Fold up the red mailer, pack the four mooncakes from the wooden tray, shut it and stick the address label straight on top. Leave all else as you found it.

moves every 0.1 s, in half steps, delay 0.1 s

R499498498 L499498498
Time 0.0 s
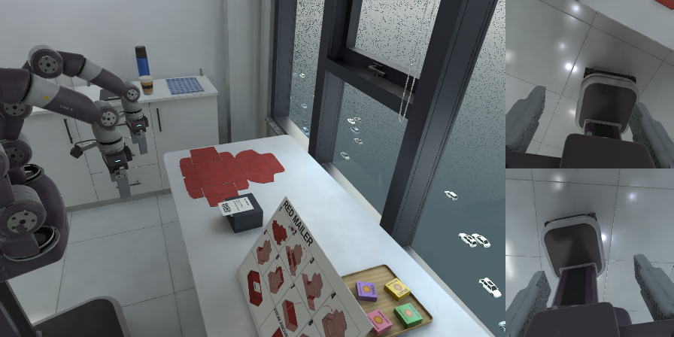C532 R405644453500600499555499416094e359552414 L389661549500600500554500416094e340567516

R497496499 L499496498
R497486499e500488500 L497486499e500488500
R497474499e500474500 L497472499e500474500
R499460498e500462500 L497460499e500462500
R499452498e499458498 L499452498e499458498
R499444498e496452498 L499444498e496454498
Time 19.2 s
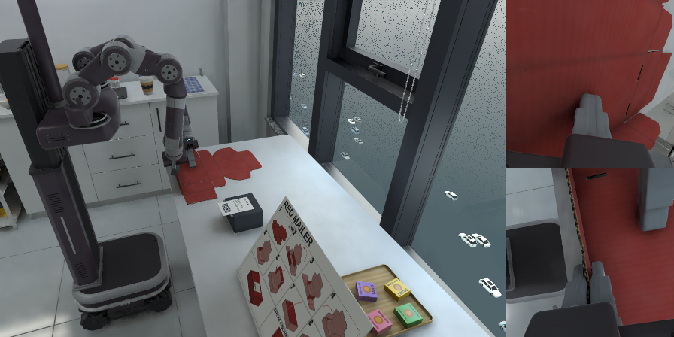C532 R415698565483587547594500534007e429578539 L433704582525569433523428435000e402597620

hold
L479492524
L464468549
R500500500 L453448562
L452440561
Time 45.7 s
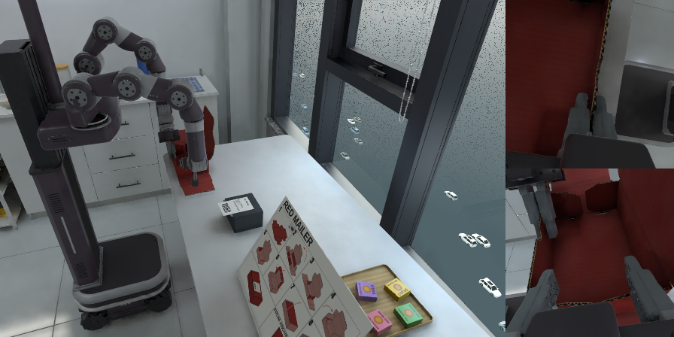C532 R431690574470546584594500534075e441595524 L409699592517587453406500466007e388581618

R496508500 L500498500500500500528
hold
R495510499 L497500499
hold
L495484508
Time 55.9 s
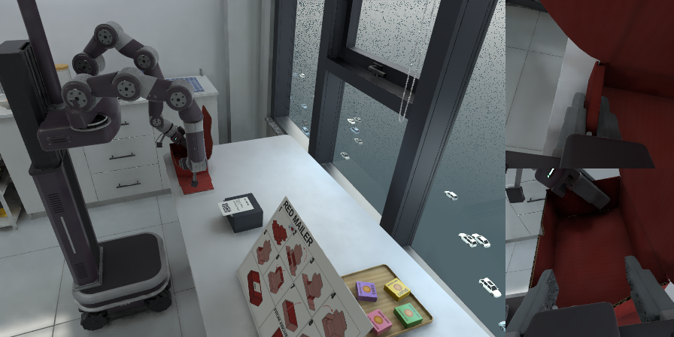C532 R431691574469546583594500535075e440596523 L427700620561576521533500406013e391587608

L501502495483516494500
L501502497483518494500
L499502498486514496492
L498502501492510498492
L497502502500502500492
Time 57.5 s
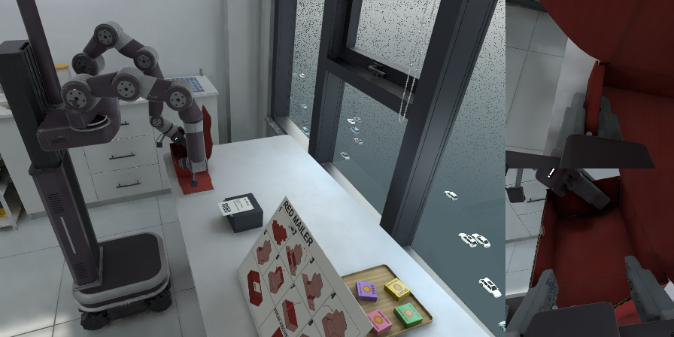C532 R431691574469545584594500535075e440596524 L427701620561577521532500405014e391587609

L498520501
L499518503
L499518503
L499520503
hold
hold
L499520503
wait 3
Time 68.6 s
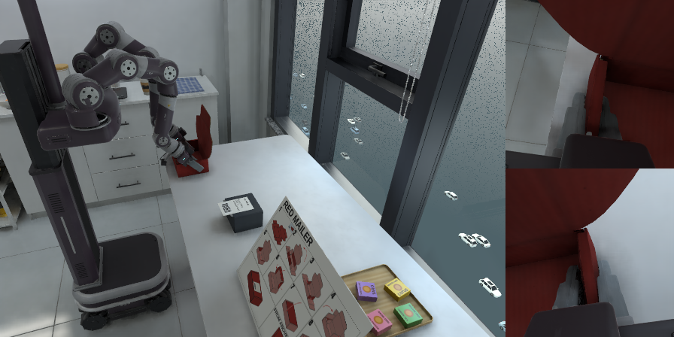C532 R443700573560576524534502406020e418588567 L427703621558579520533500406013e391588609

R501500490509488504491
R503498489512488505492
R501500490509492504492
R499500491504494502492
R498500492497500502500
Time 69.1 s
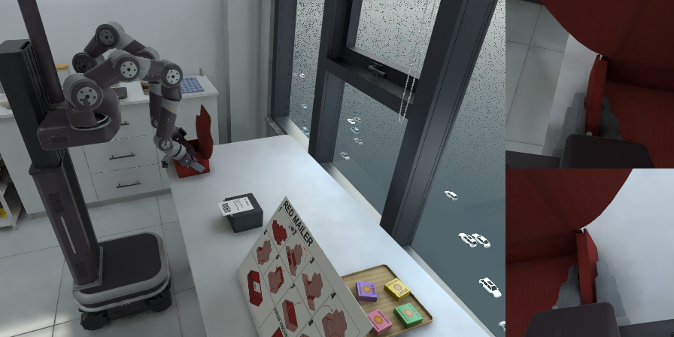C532 R444700572557575533540510409017e423589562 L427702620558578521534500406013e391588608

R497500490493504500500
R497502490489508497500
R499502491486512496500
R499502494489510497500
R499502494
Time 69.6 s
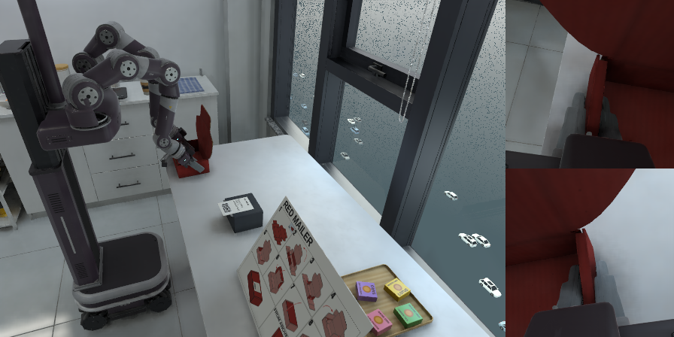C532 R444700571560576524535503406015e419588566 L427702620558579521533500406013e391588608

hold
hold
hold
hold
hold
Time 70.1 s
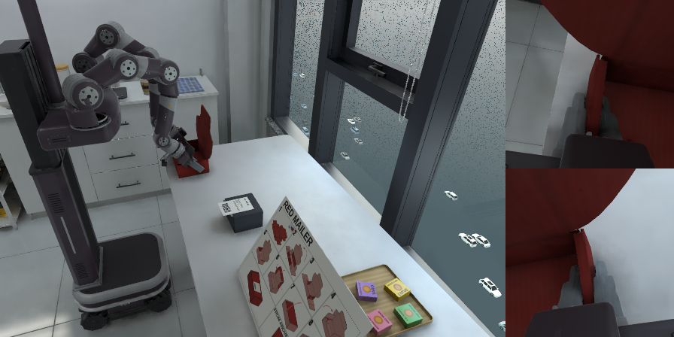C532 R444700571561576522534501406014e419588567 L427702620558579521533500406013e391588609

R500506496498502501509
R499516498
R497522499
R497522499500502500509
R497520499
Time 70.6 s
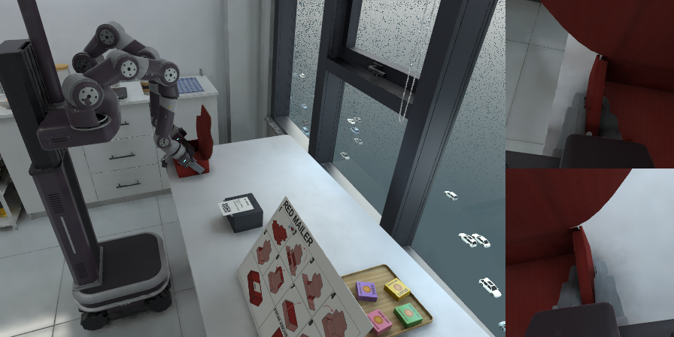C532 R444703571560577521533500406015e419589567 L427703621557579521533500406013e391588609

R499516498
R499518498
hold
R500518500
R502520499
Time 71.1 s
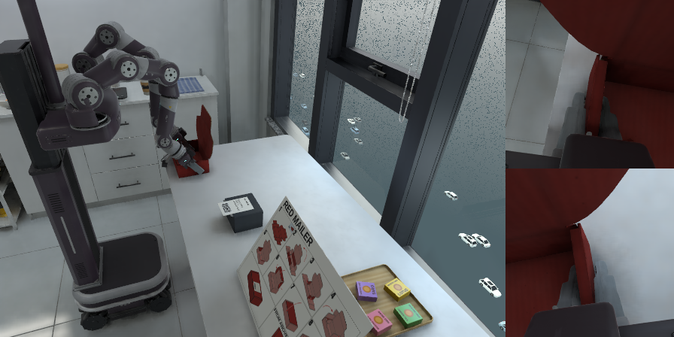C532 R444703571558579521533500406015e419589567 L427703621557579521533500406013e391588609

hold
hold
hold
hold
R499514498502502492519
R497508499
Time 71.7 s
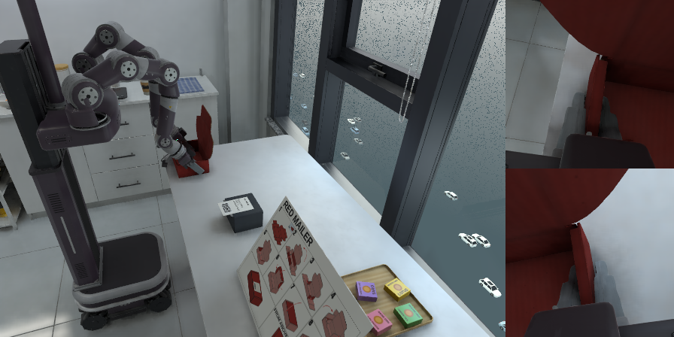C532 R443703571558579521533500406019e419589567 L427703621557579521534500406013e391588609

R496504498
R492496498 L501500502
R472472491502500492500
R451444484
R442426481
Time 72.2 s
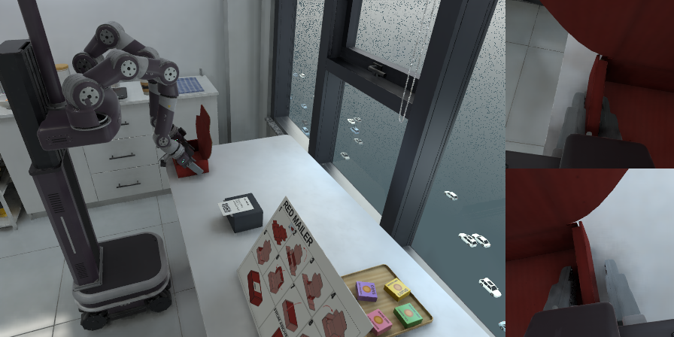C532 R441701570559578521533500406034e417588568 L427702621558578521533500406013e391588609

R450420474 L501498502
R482416462500500500500 L504476502
R517412446498500504500 L509452504
R541410436498502504500 L518434503
R547410433499502505500 L526430505
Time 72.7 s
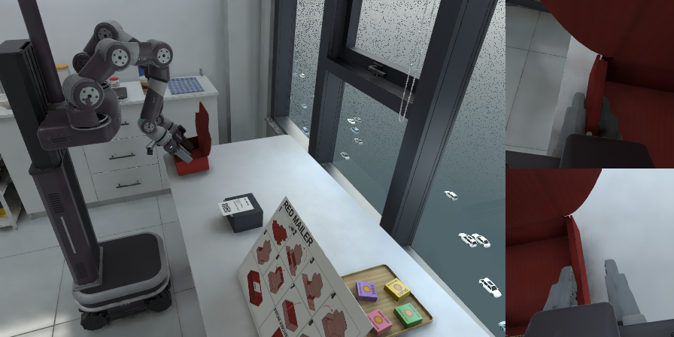C532 R434680562559578521533500406034e416569563 L428697622561577521533500405013e390584609

R551408437499500505500 L540432513
R556410446497500506500 L553436520
R565410457497500506500 L564436523
R572410469497500506500 L562442522
R578410479497500506500 L544458516
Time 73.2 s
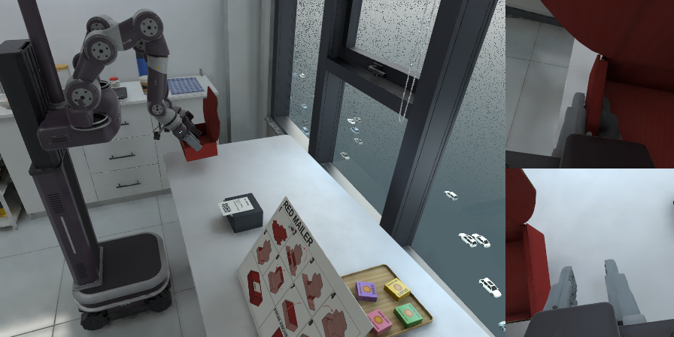C532 R449657548555581520533501406034e416540536 L439680625561577521533500405013e389568612

R580412486499502505534 L523476507
R577416489499502505500 L508488502
R573420490498500504500
R548446490497500502500
R519476493
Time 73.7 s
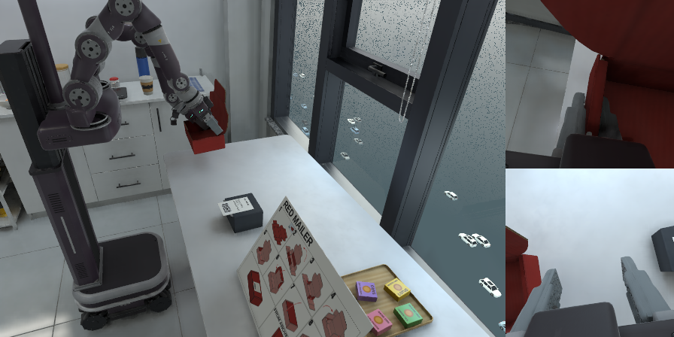C532 R469636545550584519533501406068e406526527 L446674627561577521533500405013e389564613

R503492498
hold
hold
hold
hold
L498500501
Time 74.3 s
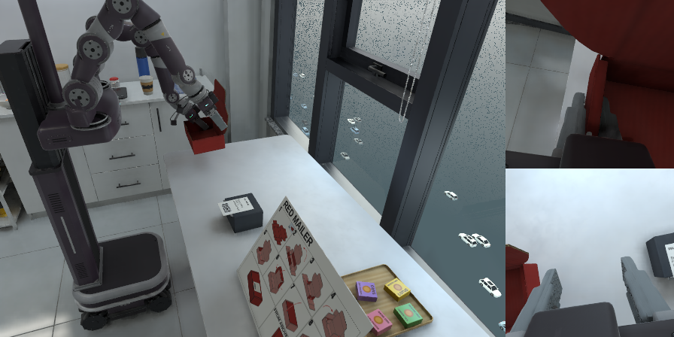C532 R472633544550585518533500406068e405525526 L446675627561577521533500405013e389564613

L497500502
hold
hold
hold
B500499500
B502496500
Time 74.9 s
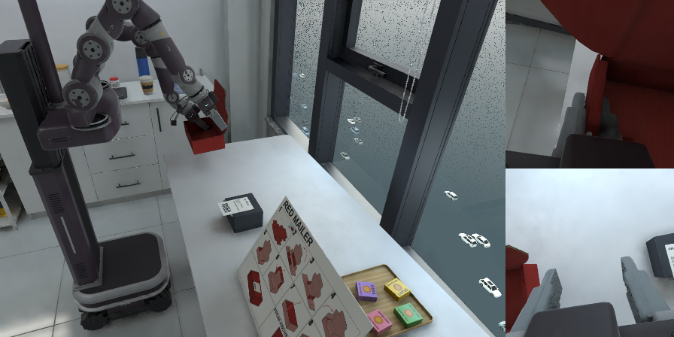C532 R472633544550585518533500406068e405525526 L446675628561577521533500405013e389564613

B505490500
B508483500
R502502496 B510477500
B512471500
B515466500
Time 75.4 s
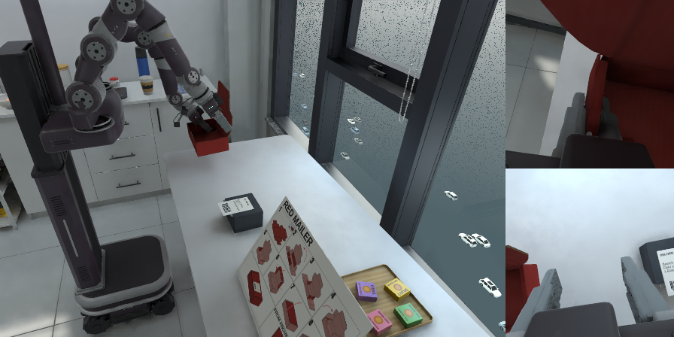C532 R478633538550585518533500406068e410525521 L452675622561577521533500405013e394565608

B518461500
B520455500
B522450500
B524446500
B526443500
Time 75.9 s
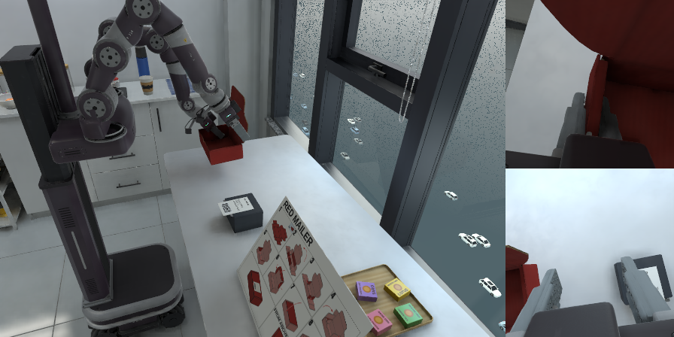C532 R495633520550585518533500406068e426525504 L469675604561577521533500405013e410565591

B527439500
B528436500
B530433500
B531432500
B531431500
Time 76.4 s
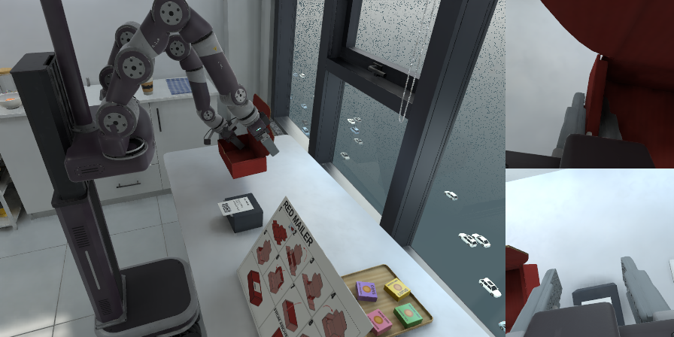C532 R520633494550585518533500406068e451525479 L493675577561577521533500405013e434565566

B531431500
B531430500
B531431500
B530432500
B529434500
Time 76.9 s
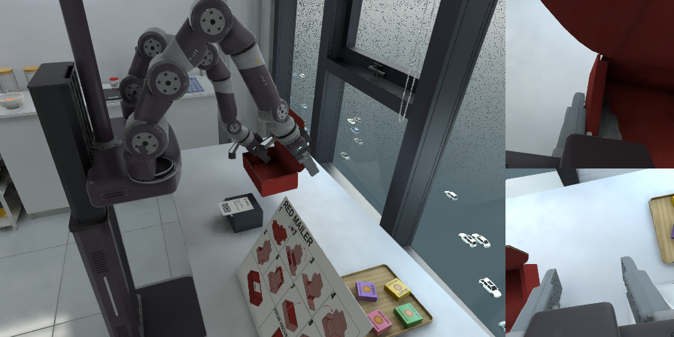C532 R550633462550585518533500406068e483525444 L524675546561577521533500405013e467564531

B528436500
B528439500
B526443500
B524446500
B522450500
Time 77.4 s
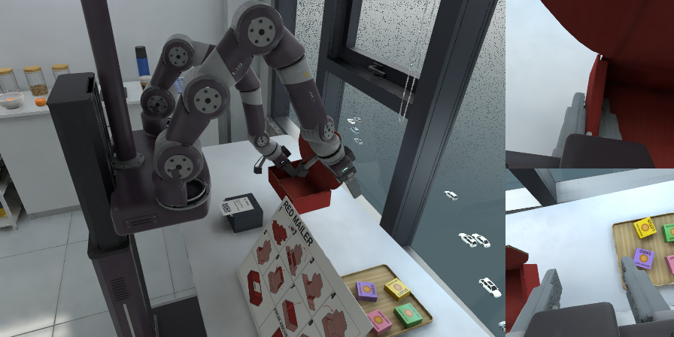C532 R572633440550585518533500406068e503525424 L545675523561577521533500406013e486564511

B520455500
B518461500
B515466500
B513471500
B510477500
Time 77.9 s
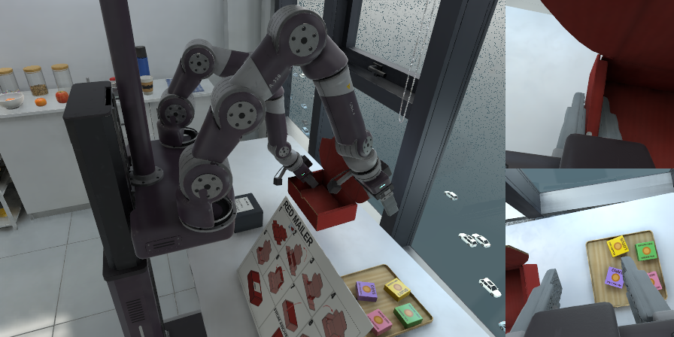C532 R588633423550585518533500406068e520525406 L561675506561577521533500405013e503564493

B508483500
B505489500
hold
hold
hold
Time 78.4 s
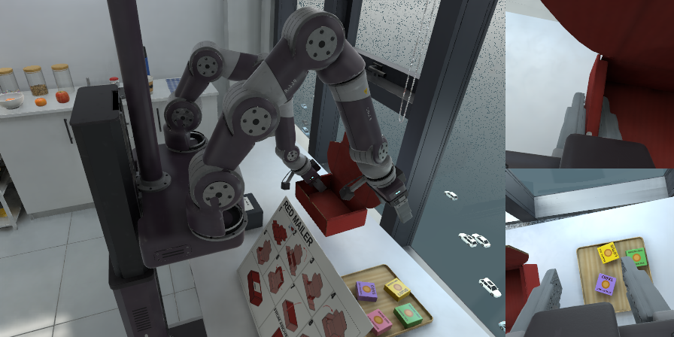C532 R593633418550585518533500406068e526525400 L566675501561577521533501406013e509564487

R489544497501510502500 L510536501
R485592490500522504500 L522574498
R484614484499528505500 L527594498
R483612482499528505500 L524588497
R478610483500526504500 L511572498499500498500
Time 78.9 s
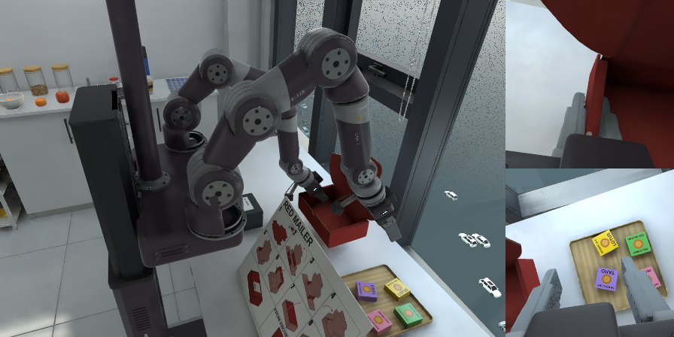C532 R590651416550586510519501402068e534534403 L571690502560577522533501406013e514577487

R475610485500526504500 L502554499
R475610485498528504500 L496538498
R477610485498528504500 L497528499
R480604486500526504500 L497514499
R481592488500522504500 L498506501502500499521
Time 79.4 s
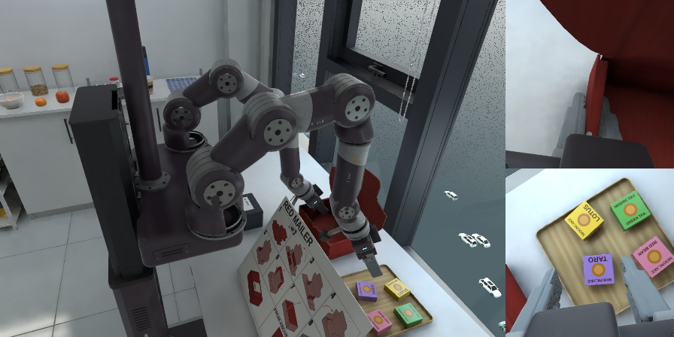C532 R585680412547588497494500400068e548556410 L572702501560577521533500406013e517590487

R489554493
R494520497500506500500
hold
hold
R498498501
hold
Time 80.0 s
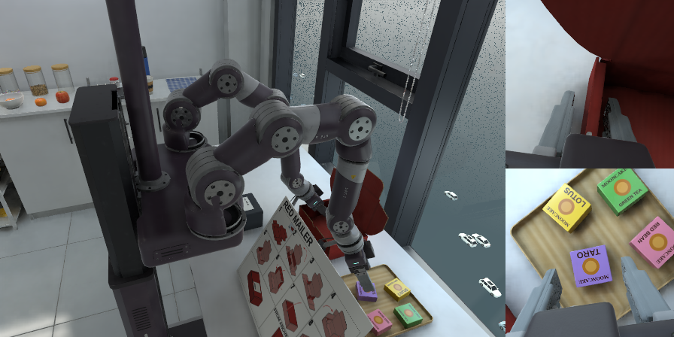C532 R583689410545589494486500401068e552568412 L572702501560577522533501406034e517591487

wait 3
R499498498
hold
hold
R500498500
hold
R500500500 L495500499
R503516501500498500500 L476476491
R505532501500496500500 L454448485
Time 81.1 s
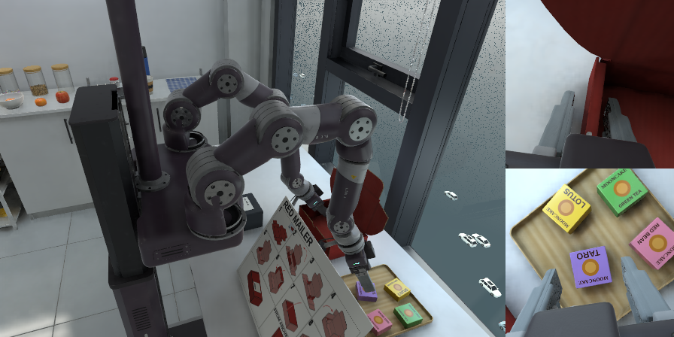C532 R584690410545589494486500401068e552568412 L572702501560577522533501406034e517590487

R507540500 L443428482
R507540500499496498500 L442426488497502499500
R507540500 L448436510484508505500
R505538501500496500500 L453448535468514509500
R504524502 L454458552458520515500
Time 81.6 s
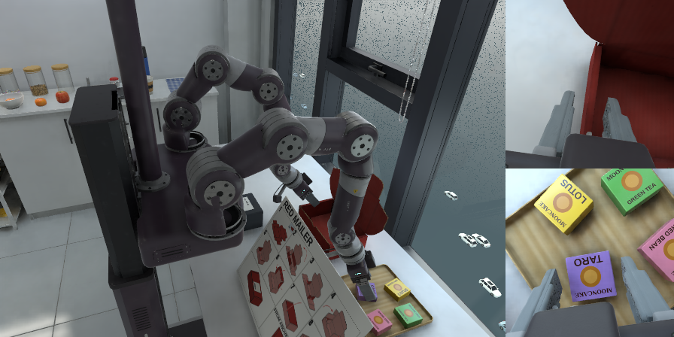C532 R586700410545589495489500401068e555578412 L559686499560578517531497405034e510573488

L457460560456522516500
R498498501500500500472 L457464560459520517516
L461470548464518514500
L468478537472514512500
L482488520
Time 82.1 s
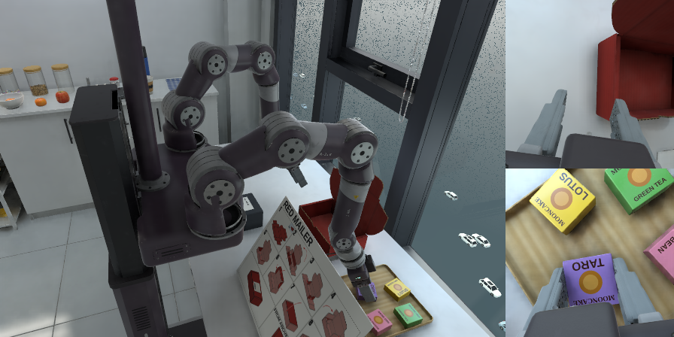C532 R587703410545589495490500400051e555582412 L549676512550584478517466407050e504561516

L492496507495502503500
hold
hold
hold
hold
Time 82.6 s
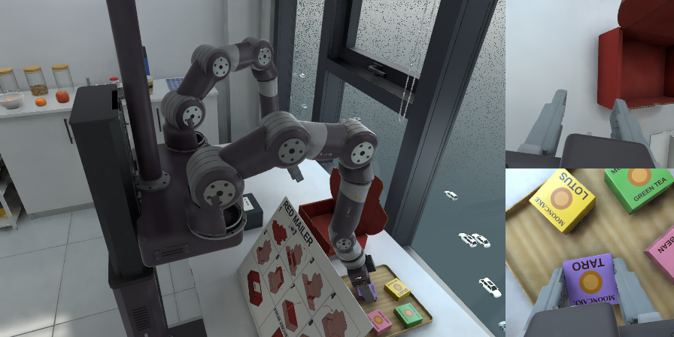C532 R587703410545589495490500400051e555581412 L547675515546584471515460409050e504560521

hold
hold
L498498497
L500498496
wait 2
R497460499 L497498499
R496422505500498500500
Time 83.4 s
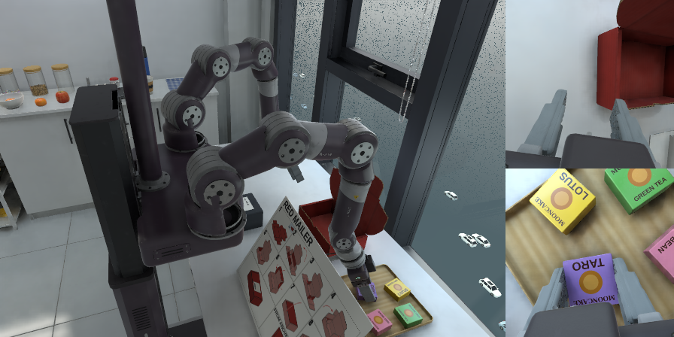C532 R587703410545589495490500400051e555581412 L547675515546584471515460409050e504560520

R497410539500480500500
R498420580500460500500
R501434616500442500500
R496448635500438500500
R475468640500456500500
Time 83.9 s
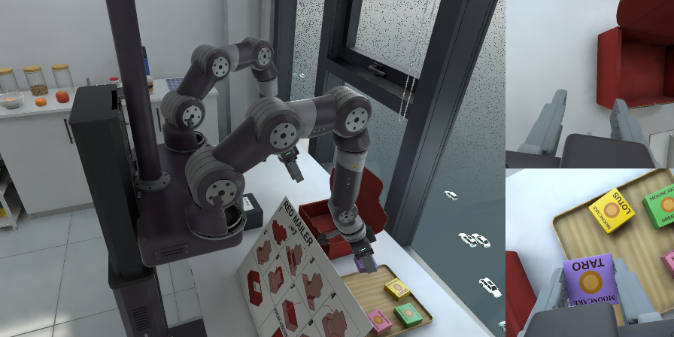C532 R586684425545589506515499401051e549563417 L547675515546584471515460409050e504560520

R451486638e474492546 Le512498509
R436498635503496501500
R431502636
R427504633
R432508626503498501500
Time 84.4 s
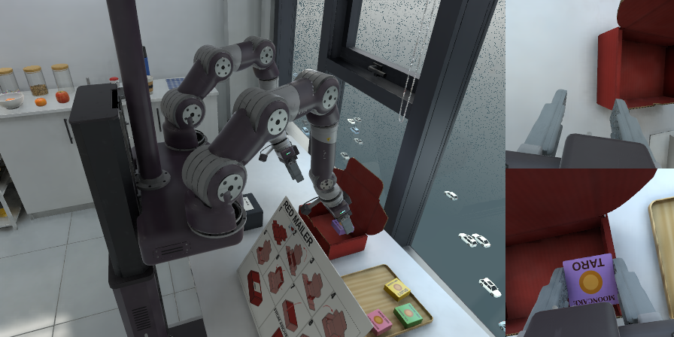C532 R575681459543589514533499405051e536562439 L547675515546584471515460409050e505559522

R448532598
R467560566
R484576532
R494578510
R498564501
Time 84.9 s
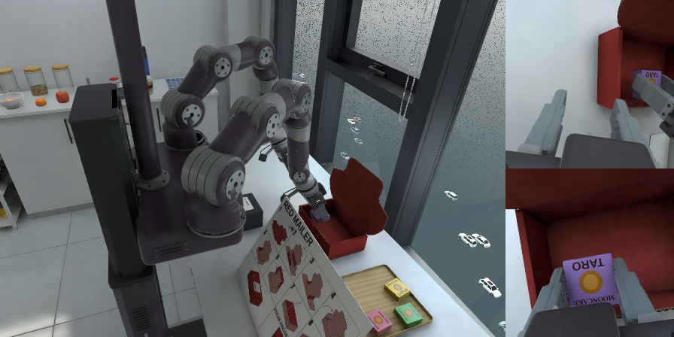C532 R563692481543589514533499406051e526574454 L547675515546584471515460409050e505559521

R499546498
R499524498
hold
hold
hold
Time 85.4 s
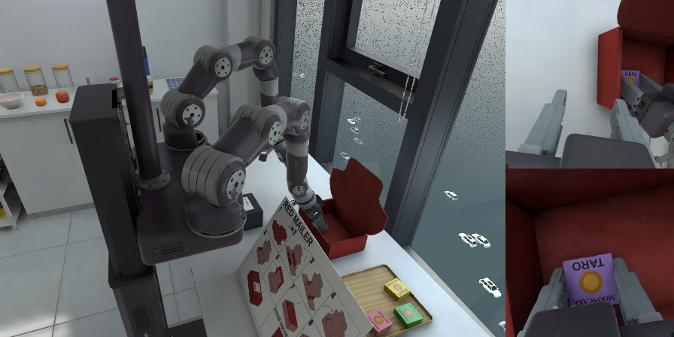C532 R563703481543589515533499406051e526584455 L547675515546584471515460409050e505559522

hold
hold
R500498496
hold
R500498496
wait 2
R499498498500500500514
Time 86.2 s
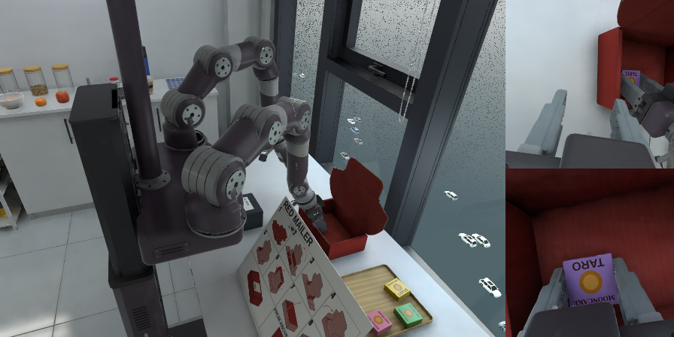C532 R563703481543589515533499406051e527584455 L547675515546584471515460409050e505559522

R499498498500500500512
hold
hold
R498492497
R498462497
R500426496
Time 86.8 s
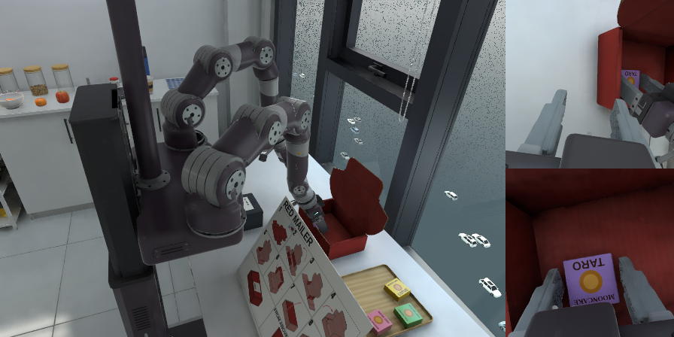C532 R563703481543589515533499406063e527584455 L547675515546584471515460409050e505559521

R506400483
R517400462
R536434428
R550474396
R559494379
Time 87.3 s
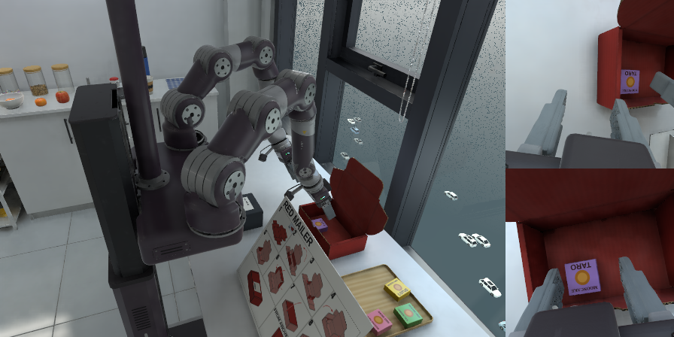C532 R568682471543589515534500406063e531563444 L546675515546584471515460409050e505559522

R560498377
R559496379
R557498380499500498500
R561504383500498496500
R565512385499494491500
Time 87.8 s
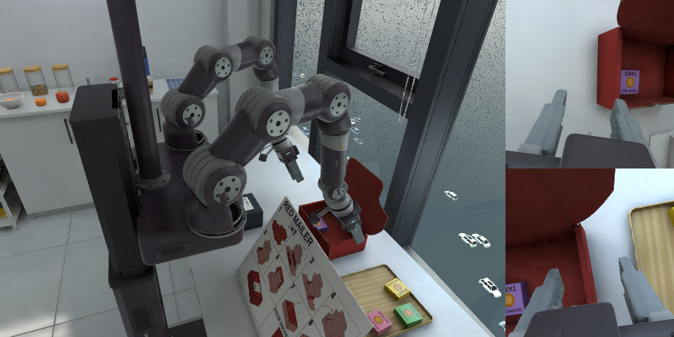C532 R583682444542589516534501406063e543562426 L547675515546584471515460409050e505559522

R568524391502488487500
R571530396504484484505
R572534397506482483500
R566530403504482484500
R541520436503488489500
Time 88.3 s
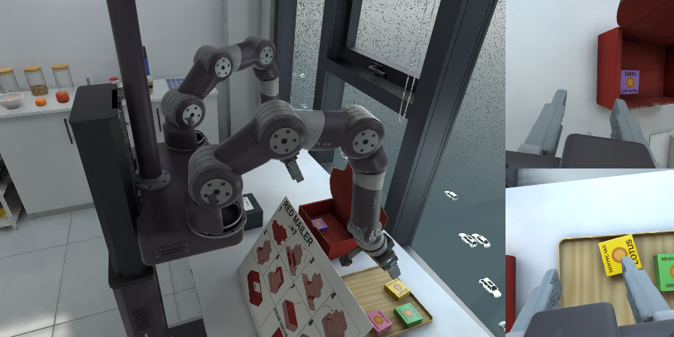C532 R601688418549584525545500411068e555572400 L547675515546584471515460409050e505559522

R515506475
hold
hold
hold
hold
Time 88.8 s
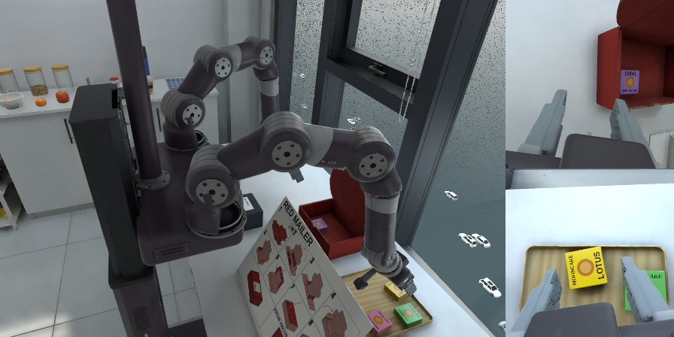C532 R606691410551581529550500413068e557577392 L547675515546584471515460409050e505559522

R500498500
hold
hold
R498498501
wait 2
R505526513
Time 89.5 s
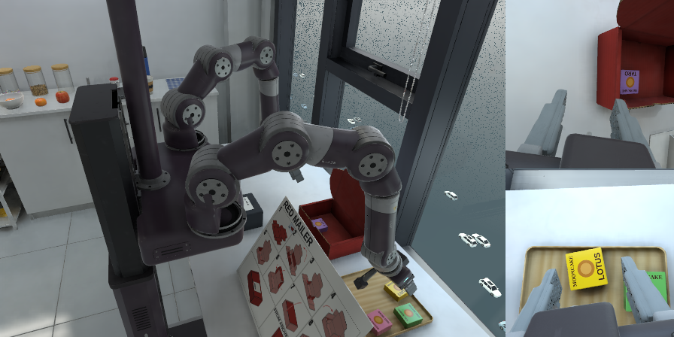C532 R606691410551581529550500413068e557577392 L547675515546584471515460409050e505559522

R512552525
R512558525
R510546513
R502528503
hold
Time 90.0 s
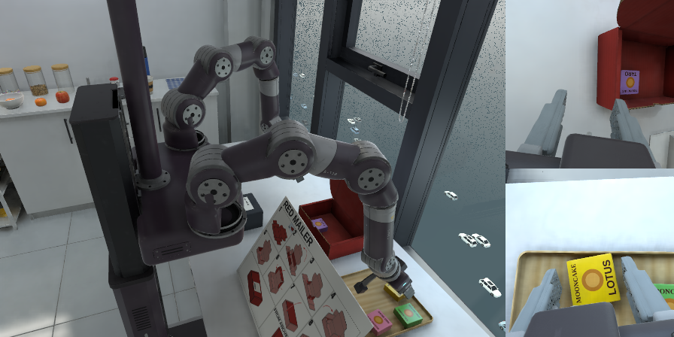C532 R609702414551581529550500413068e558588396 L547675515546584471515461409050e505559522

hold
hold
R500498500
R500498500500500500472
hold
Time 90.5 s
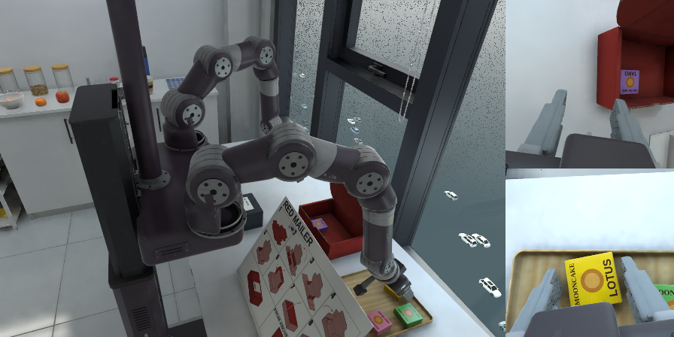C532 R609703414551581529550500413068e558589396 L547675515546584471515460409050e505559522

hold
hold
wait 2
R497462499
R490426503
R470414524500506500500
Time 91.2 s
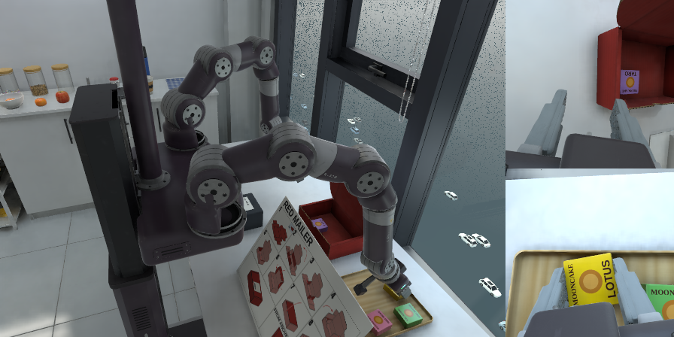C532 R609701414551581529550499413051e558587396 L547675515546584471515460409050e505559522

R446426550503512501500
R426442576503516501500
R415456592501518502500
R415466603500518500500
R423476610500514500500
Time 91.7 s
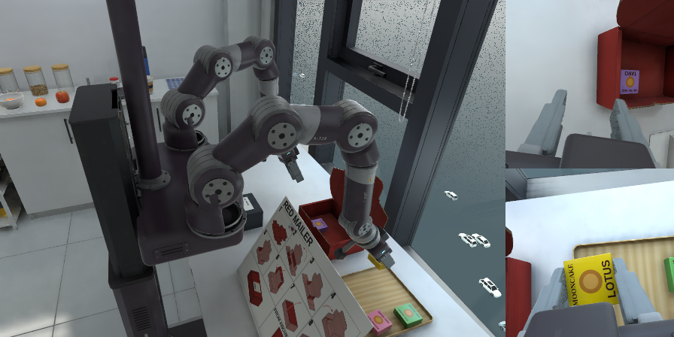C532 R595683428554581523540500408051e550568410 L547675515546584471515460409050e505559522

R435490619
R448498628501502502500
R451504631
R452504632503498501500
R454506631
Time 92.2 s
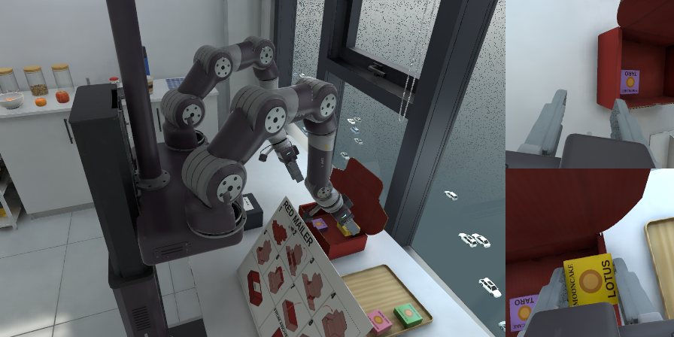C532 R580681458556581518533499405051e535566437 L547675515546584471515460409050e505559522

R462514625
R485538590
R511562549
R526572520
R526570508
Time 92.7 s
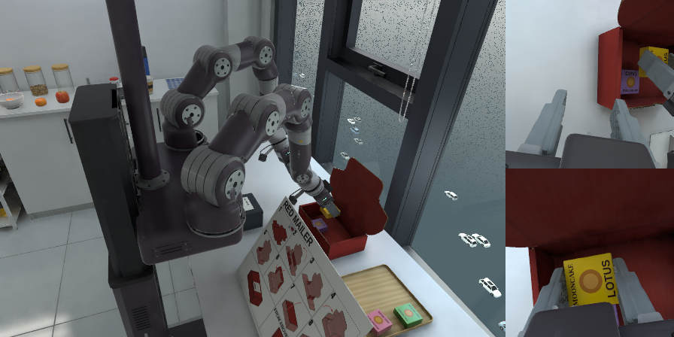C532 R573689485556581518533499406051e526577453 L546675515546584471515460409050e505559521

R517558502
R509542499
R504522495
hold
hold
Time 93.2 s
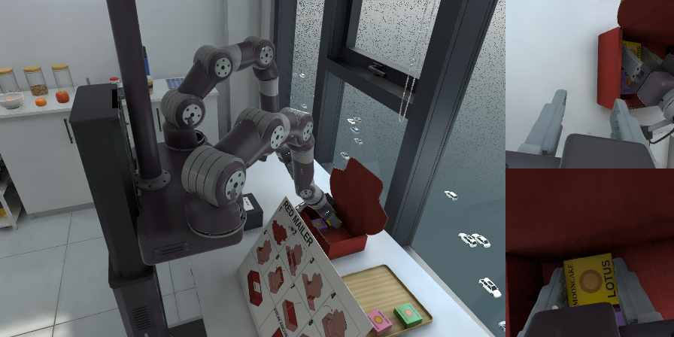C532 R577703486556581519534499406051e529592453 L546675515546584471515460409050e505559521

hold
R499498498
hold
R499498498500500500514
R501498497501500502512
